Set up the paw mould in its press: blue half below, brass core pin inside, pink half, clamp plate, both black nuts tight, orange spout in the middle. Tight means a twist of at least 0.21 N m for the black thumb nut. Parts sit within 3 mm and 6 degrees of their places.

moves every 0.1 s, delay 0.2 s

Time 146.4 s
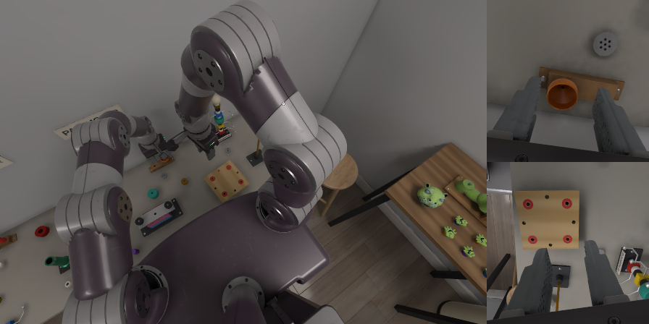C564 R471660335500600500425500566035e500544308 L415706355500600499416499446054e427598309

hold
hold
hold
R500499498 L499499499
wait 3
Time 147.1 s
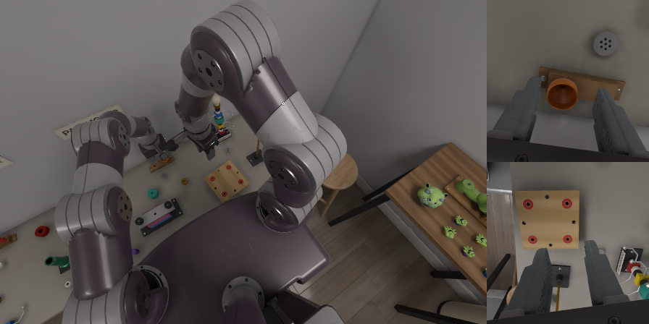C564 R471660334500600500425500566035e499544308 L415706355500600500416500446054e426598309

L500501502
L499504505
L498511507
L499517506501500500500
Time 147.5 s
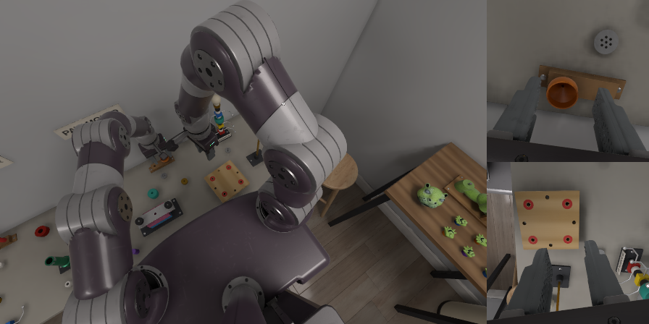C564 R471660334500600500425500566035e499544308 L415707356500600500416500446054e426600310

L499515503
L500510501
hold
L501501499
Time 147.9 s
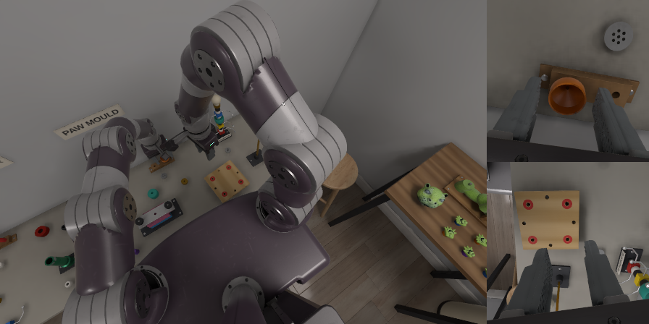C564 R471660334500600500425500566035e500544308 L414713358500600500416500446054e426607310

hold
L500499499500500500460
L500499499500500500460
L500499499500500500460
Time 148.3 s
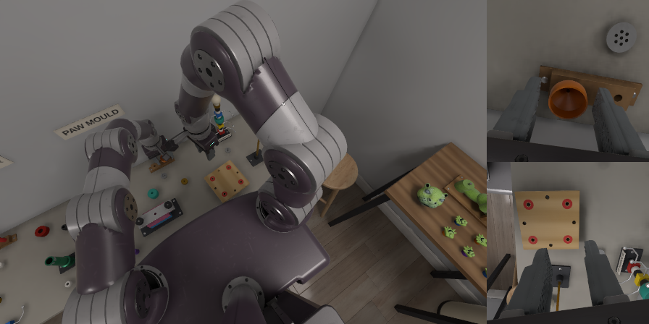C564 R471660334500600500425500566035e499544308 L414714359500600500416500446043e426608310

L500499499500500500490
L500499499500500500490
L500499499500500500490
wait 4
L501494499
L501488498
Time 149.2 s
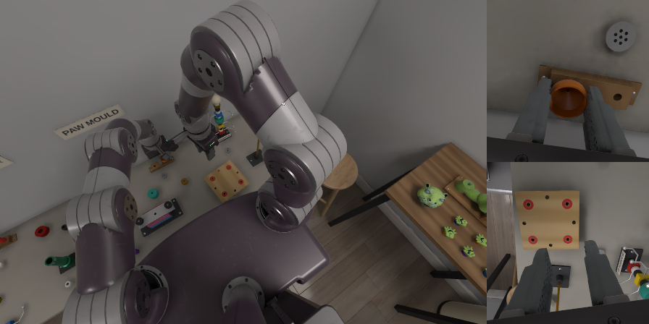C564 R471660334500600500425500566035e499544308 L414714359500600500416500446035e426608310

L500478497
L500469493
L501467478
L502472462
